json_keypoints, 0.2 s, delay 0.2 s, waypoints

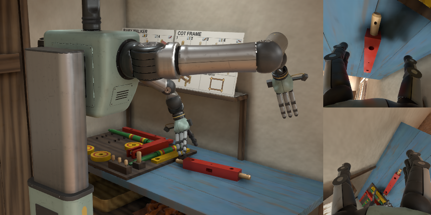R 686 -469 380, 63 -1 -78, -71 -42 -57, 126, tips 0 -75 145, 23 74 147, 0 74 147, -23 74 147. L 644 -28 98, 6 -37 -93, 98 18 -1, 126, tips 0 76 145, 23 -74 147, 0 -74 147, -23 -102 129. Base. Camera -926 -1028 731, 78 58 -23, 60 -80 0
{"right": {"points": [610.7, -467.7, 473.2, 737.9, -438.6, 421.2, 634.3, -500.0, 338.6], "thumb": [0.0, -75.4, 145.1], "index": [23.0, 73.7, 146.7], "middle": [0.0, 73.7, 146.7], "ring": [-23.0, 73.7, 146.7]}, "left": {"points": [637.5, 16.2, 209.4, 716.1, -14.7, 97.2, 572.5, -41.3, 99.0], "thumb": [0.0, 75.8, 144.9], "index": [23.0, -74.1, 146.7], "middle": [0.0, -74.2, 146.7], "ring": [-23.0, -102.5, 129.3]}, "base": [0.0, 0.0, 0.000]}

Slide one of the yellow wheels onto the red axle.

{"right": {"points": [609.5, -468.0, 473.2, 736.8, -437.5, 422.1, 634.6, -500.4, 338.8], "thumb": [0.0, -75.3, 145.1], "index": [23.0, 73.6, 146.8], "middle": [0.0, 73.6, 146.8], "ring": [-23.0, 73.6, 146.8]}, "left": {"points": [636.4, 15.6, 209.8, 715.3, -15.4, 97.8, 571.7, -41.9, 99.1], "thumb": [0.0, 75.8, 145.2], "index": [23.0, -74.0, 146.7], "middle": [0.0, -74.1, 146.8], "ring": [-23.0, -102.8, 129.0]}, "base": [2.2, 2.7, 0.070]}
